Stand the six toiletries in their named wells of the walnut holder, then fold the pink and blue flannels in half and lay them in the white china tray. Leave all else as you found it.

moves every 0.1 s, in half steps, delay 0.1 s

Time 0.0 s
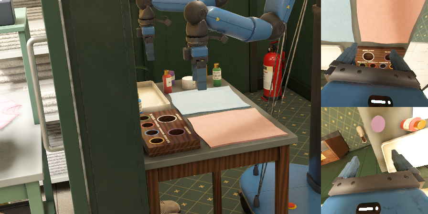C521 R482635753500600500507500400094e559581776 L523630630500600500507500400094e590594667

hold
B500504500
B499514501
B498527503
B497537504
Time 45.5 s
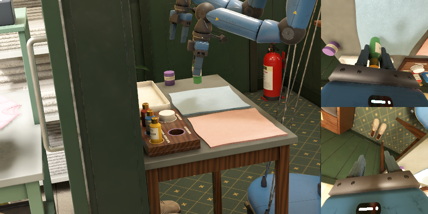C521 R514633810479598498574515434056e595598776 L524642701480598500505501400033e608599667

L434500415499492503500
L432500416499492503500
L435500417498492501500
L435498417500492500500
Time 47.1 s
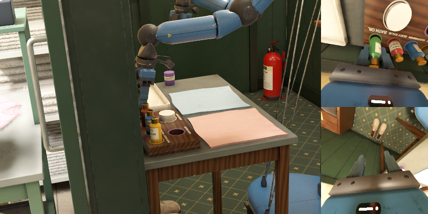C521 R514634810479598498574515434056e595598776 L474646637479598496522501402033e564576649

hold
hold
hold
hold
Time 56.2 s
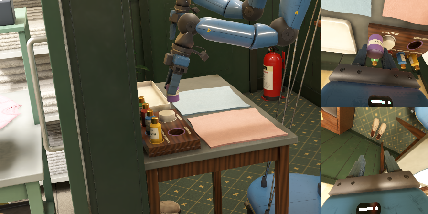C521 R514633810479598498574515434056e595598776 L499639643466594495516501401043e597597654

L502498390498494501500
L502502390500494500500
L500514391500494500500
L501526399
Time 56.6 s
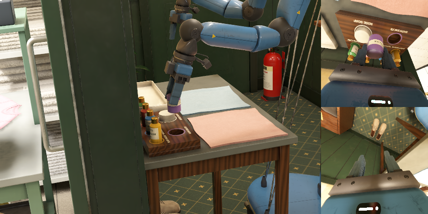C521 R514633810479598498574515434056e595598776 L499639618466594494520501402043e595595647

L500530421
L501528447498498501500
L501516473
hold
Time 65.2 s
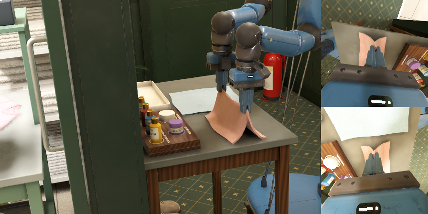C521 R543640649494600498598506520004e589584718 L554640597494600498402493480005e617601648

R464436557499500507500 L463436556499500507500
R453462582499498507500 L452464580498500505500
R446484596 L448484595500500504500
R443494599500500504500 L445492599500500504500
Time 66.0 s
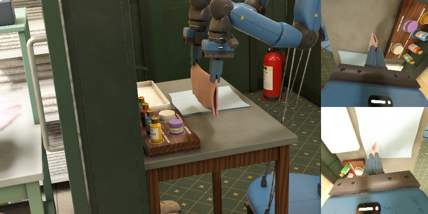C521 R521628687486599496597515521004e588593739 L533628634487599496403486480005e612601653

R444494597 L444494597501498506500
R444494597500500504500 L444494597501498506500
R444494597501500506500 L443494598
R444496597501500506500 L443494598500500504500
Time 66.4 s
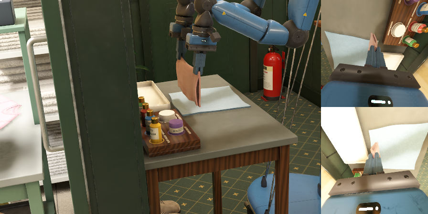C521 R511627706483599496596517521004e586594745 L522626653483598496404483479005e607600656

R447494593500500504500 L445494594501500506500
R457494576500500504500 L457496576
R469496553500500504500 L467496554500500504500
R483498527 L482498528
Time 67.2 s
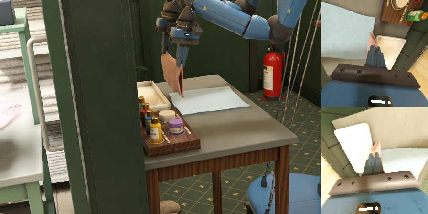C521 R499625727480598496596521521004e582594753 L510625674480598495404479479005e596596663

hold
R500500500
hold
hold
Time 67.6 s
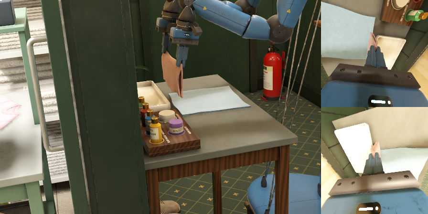C521 R499626727480598496596521521004e583594753 L510625674480598495404479479005e596596663

hold
hold
hold
hold
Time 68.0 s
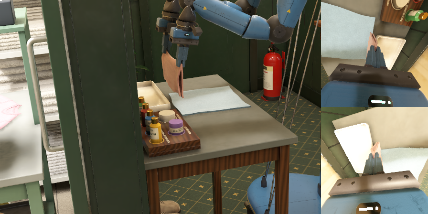C521 R499626727480598496596521521004e583594753 L510625674480598495404479479005e596596663

hold
hold
hold
R472498501498500505500 L472498501498500505500
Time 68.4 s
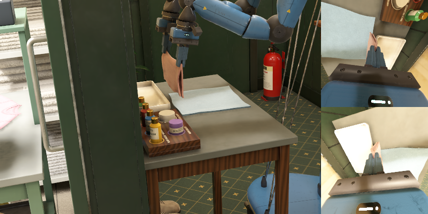C521 R499626727480598496596521521004e583594753 L510625674480598495404479479005e596596663

R440498503497500512500 L440498503497500512500
R411496502497498517500 L412498504497500517500
R394498503495498519500 L396498502495500519500
R386496504494500522500 L388494504496498521500
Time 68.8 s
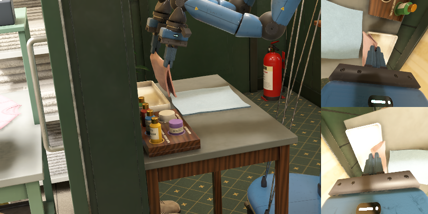C521 R484625727471596494593529521004e577591752 L496625675471596493407471480005e589593664

R388494504494500522500 L388494504496498521500
R390494503494500522500 L392496502494500522500
R394500499496500521500 L396500498496500521500
R407516493497500517500 L409514492497500517500
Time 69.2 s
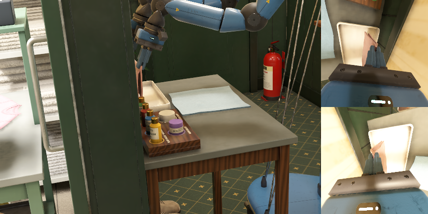C521 R459625728458590490588543520004e563583751 L471625675458590490412457480005e576585667

R431530491497500512500 L431530491497500512500
R481546497498500510500 L481546497
R531556506 L531556506500500504500
R556560512 L555560511
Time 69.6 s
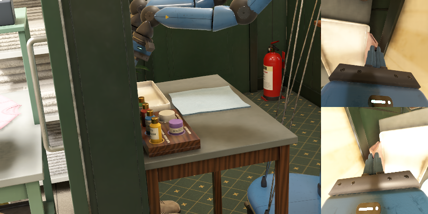C521 R449633727452587489585550519004e555575750 L461633674452587489415451481005e568578667

R558558514 L558558514
R556560512 L556560512
R553560511 L553562511
R548556509 L546556510
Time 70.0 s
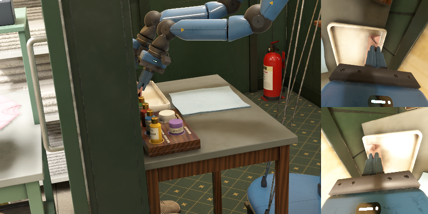C521 R462646730451586489584551519004e567585753 L474646677451586489416450481005e579587667

R543550509 L544548511
R539540509500500500500 L541538508
R535530509 L536532506
R521518504 L519518505
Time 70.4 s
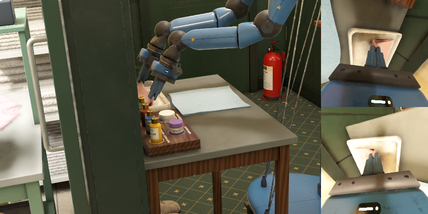C521 R471657732451587489584550519004e576591755 L483657679451586489416450481005e588592667

R507506501 L505506502
hold
hold
hold
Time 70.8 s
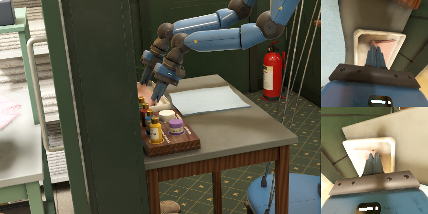C521 R473658732451587489584550519004e579592756 L485658680451587489416450481005e589593667

hold
L503498501
hold
L500498500
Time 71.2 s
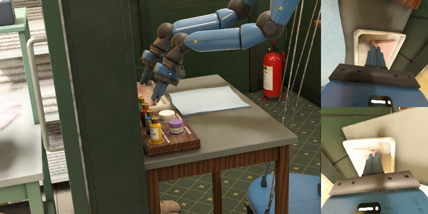C521 R473658732451587489584550519004e578592756 L485658680451587489416450481005e589593667

hold
hold
hold
R500498500500500500522 L502498499500500500521
hold
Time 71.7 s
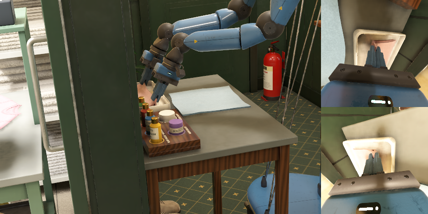C521 R473658732451587489584550519004e578592756 L485658680451587489416450481005e590593667

L500500500
hold
hold
hold
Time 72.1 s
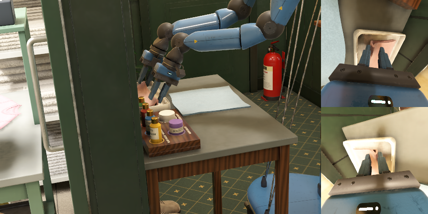C521 R473658732451587489585550519026e578592755 L485658680451587489416450481026e589593667

hold
hold
R516478502 L514480502
R536458502501500497530 L531460501501500497530
R565456493503502488500 L558454494502502490500
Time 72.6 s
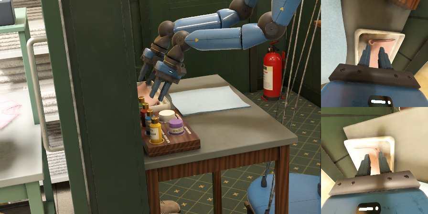C521 R475655733451587489585550519026e580593756 L487655680452587489415450481026e591594666

R590464482504502479500 L584464482505504481500
R603486472504504474500 L596484475506504473500
R607506466507504471500 L600502469504504470500
R607514466508504468500 L600512464505504467500
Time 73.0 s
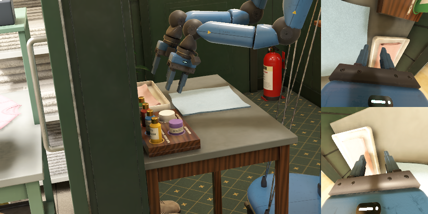C521 R495649728465593492592536518056e590597756 L505649676465593493408464482043e602598663

R607514466505504467500 L600516464507504466500
R609514465505504467500 L601514466505504467500
R607512466505504467500 L597512468506504469500
R589510474506504473500 L578508474504504474500
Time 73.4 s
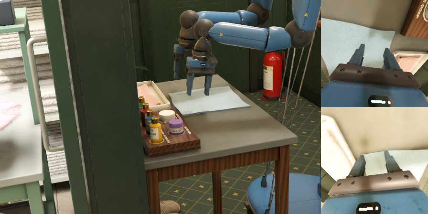C521 R518652720488599498598513517056e597599755 L527652668488599498402488484056e612601659

R562506481505502481500 L555506482503502481500
R533504490501502488500 L530504489501502488500
R511502495
L500502500
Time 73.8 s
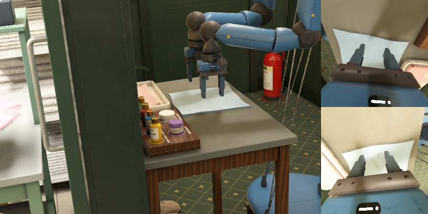C521 R529653717499600500599501515056e600600755 L537653665499600500401499486056e617601658

hold
hold
R503500501
R501504502 L502502499
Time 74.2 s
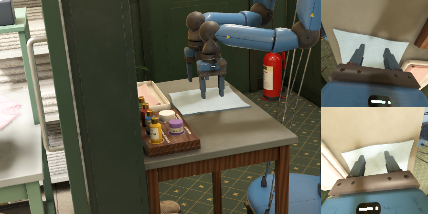C521 R529653717499600500599501515056e600600754 L537653665500600500401500486056e617601658

R499528503500498500500 L503526497500498500500
R497550503500496500500 L506550493500496500500
R497552503 L504552494500496500500
R499542503500498500494 L503542497500498500495
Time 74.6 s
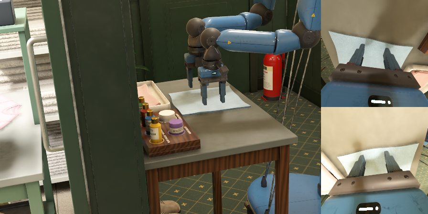C521 R529661717500600500599500516056e600600755 L538661664500600500401500484056e618601658

R500524500 L502524499
R500508500500500500478 L502508499500500500479
R500506500 L500504500
R500506500500500500490 L500506500500500500490
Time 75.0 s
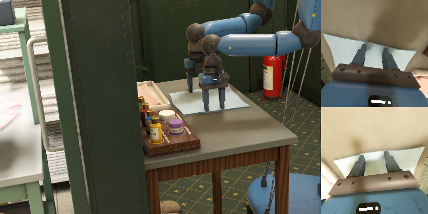C521 R529665717500600500599500517050e600599754 L538665664500600500401500483040e618601658

R500506500500500500490 L500504500500500500490
R500504500500500500490 L500502500500500500490
R500504500500500500490 L500502500500500500490
R500502500500500500490 L500500500500500500490
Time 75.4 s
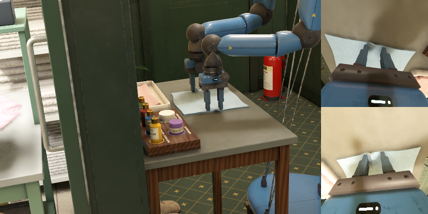C521 R529665717500600500599500517031e600600754 L538665664500600500401500483037e618601658

R501502502500500500490 L500500500500500500490
R501502502500500500490 L500502500500500500490
R501502502502500499490
R501504502502500499490
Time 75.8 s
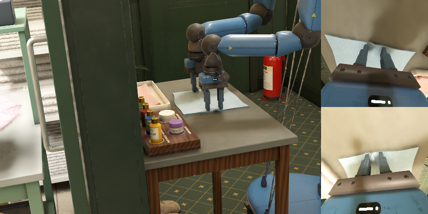C521 R529665717500600500599500517026e600600755 L538665664500600500401500483032e618601658

L500500500500500500490
R501502502499500498491 L500500500500500500490
R501502502499500498492 L500502500500500500490
R501504502500500500492
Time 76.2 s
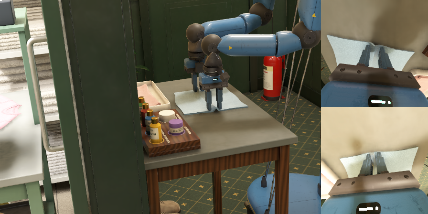C521 R529665717500600500599500517017e599599754 L538665664499600500401499483021e618601657

L500500500500500500490
L500500500500500500491
R503504501502500499495 L500502500499500498495
R503504503502500499495
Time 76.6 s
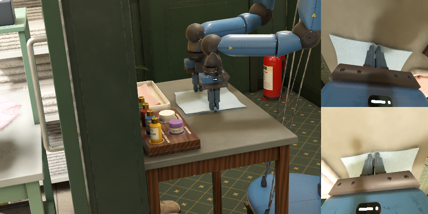C521 R529665717499600500598501517006e600600754 L538665664500600500401500483005e618601657

R505504502
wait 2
R505480502 L500476500500500500490
R505454502 L500450500
R503432501499500498490 L502430499
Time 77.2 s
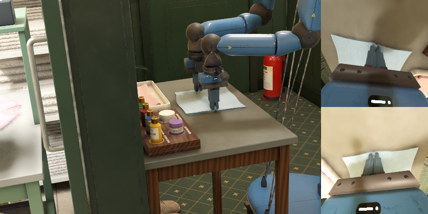C521 R529663717500600500598500517005e600600754 L538663664500600500401500484004e618601658

R500416500 L500418500
R496410502500500500500 L498412501500498500500
R491414504501500502500 L491412504
R471422513500500504500 L472422515500498504500
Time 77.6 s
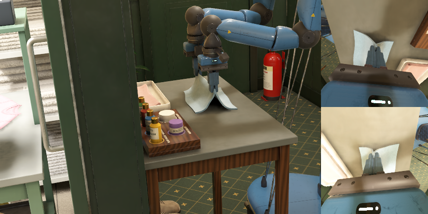C521 R529646718500600499598500517004e599599754 L538646664499600500401499483004e617601658

R448434525499498507500 L451434524498498510500
R428454534499496512500 L432454534497498512500
R413472541498496516500 L420472542498496514500
R408480543497496519500 L415482544497496517500
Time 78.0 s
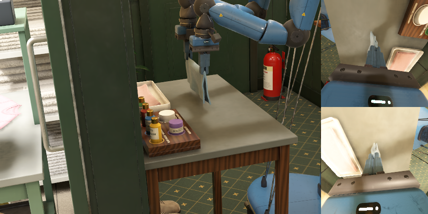C521 R519631722494600498598506519004e592597753 L529631669493600498402493482004e607599660

R410482540497496519500 L418482543497496519500
R430486531498498514500 L436486533498496516500
R453490523499498512500 L457490521499498512500
R476494511 L479494512
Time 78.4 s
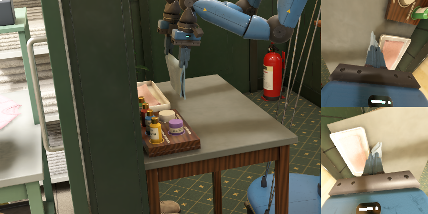C521 R499627732482598496596518521004e582594754 L510627678482598496404481479004e595595664

R493498503 L493496503
R498498501499500503500
hold
hold
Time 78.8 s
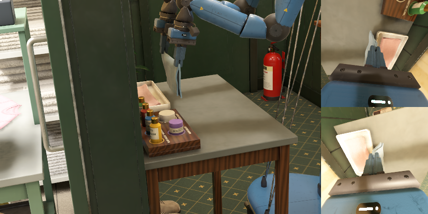C521 R497627732480598496596520521004e582594755 L508627679480598496404480479004e594595665

hold
L500500500
hold
hold
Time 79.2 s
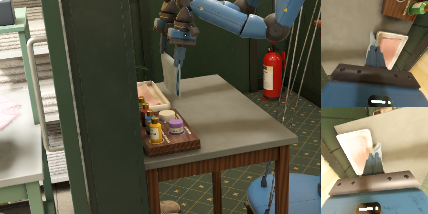C521 R497627733480598495595521521004e582594755 L508627679480598496404480479004e594595665

L500500500499498503500
hold
hold
hold
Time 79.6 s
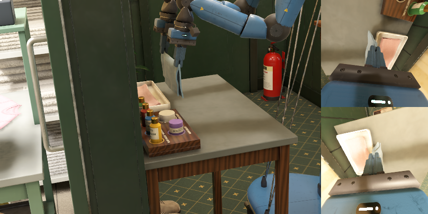C521 R497627733480598495595521521004e582594755 L508627679480598495405479479004e594595665

hold
R472496497499500507500 L474496496498500505500
R440492494497500512500 L442490493499500512500
R413488490497500517500 L415486492497500517500
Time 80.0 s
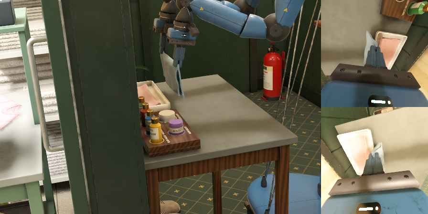C521 R494627732478597495595522521004e581593754 L506627679478597495405477479004e593595665

R395486490495498519500 L397486489494500520500
R388484488494498522500 L388486488494498522500
R390482488495500524500 L390484489495498524500
R394486488495500524500 L394486488495500524500
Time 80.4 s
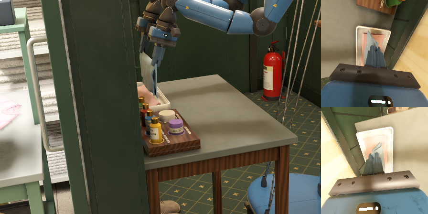C521 R473624730466594492591535521004e569587753 L485624677466594492409465479004e581588666

R398494488496500521500 L400494485496500521500
R420514487496500515500 L420514487497500517500
R448534490498500510500 L448534492498500510500
R493550499499500507500 L496550500
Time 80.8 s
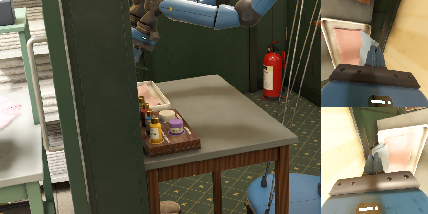C521 R451624727454588489586547520004e557577751 L464624674453588489415452480004e569580667

R536556506 L536556506500500504500
R558560512 L556562512
R558558514 L557558514
R554560513 L554558513
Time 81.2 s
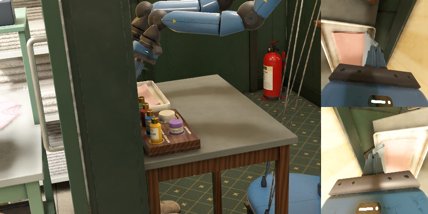C521 R455636728452587489584550520004e562582752 L467637675451587489416450480004e575584667

R551558512 L553558511
R549552511 L549552511
R546544510 L547546512
R543536509 L543536509
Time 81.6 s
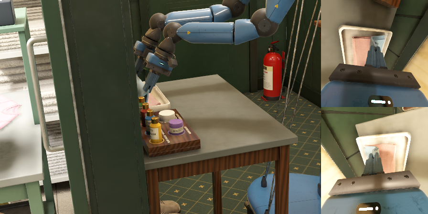C521 R467649731451587489584550520004e573590754 L479649678451586489416450480004e586591667

R537530510 L538528507
R522518506 L522516506
hold
hold
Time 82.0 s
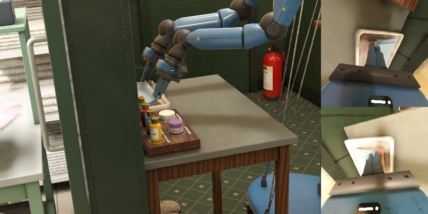C521 R475655733451587489584550520004e581593756 L487655680451586489416449480004e592594666

hold
hold
hold
R502498499500500500522 L502498499500500500522
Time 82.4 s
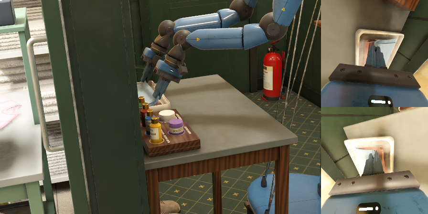C521 R474656733451587489584550520004e580593756 L487655680451586489416450480004e592594666

R500498500
hold
hold
hold
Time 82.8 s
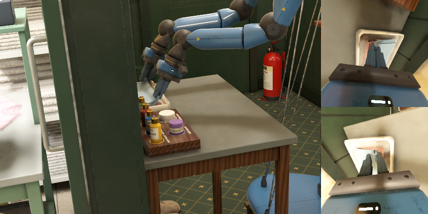C521 R474655733452587489584550520025e580593756 L487655680451587489416450480012e592594666

hold
R507488501 L505488502
R517466503 L515468504
R529444507500500496530 L529446507500500496530
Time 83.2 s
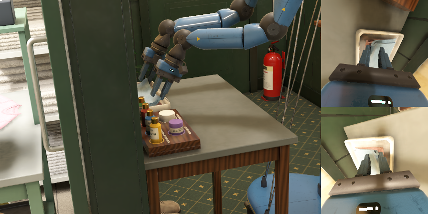C521 R475655733452587489584550520026e581594756 L487654680451586489416450480026e593594666

R544428511503500488500 L544426511503500488500
R556422512505500481500 L557420514505500481500
R563424514506500473500 L563422514506500473500
R557434514508500473500 L558436514507500471500
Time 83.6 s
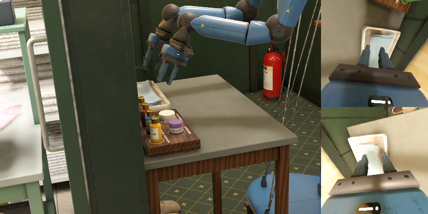C521 R484640735459591490588542521048e586596757 L496640682458590490412457480035e597596666

R542450512507500477500 L544452511505500476500
R527470506503500483500 L527470508503500483500
R512488501 L511486504
hold
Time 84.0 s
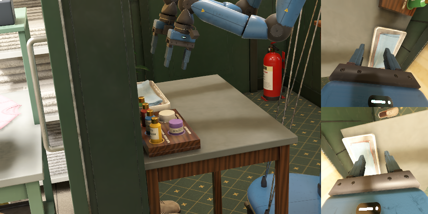C521 R494629737474596494594527522056e584595757 L506629684474596494406473478056e595595666

hold
hold
hold
hold
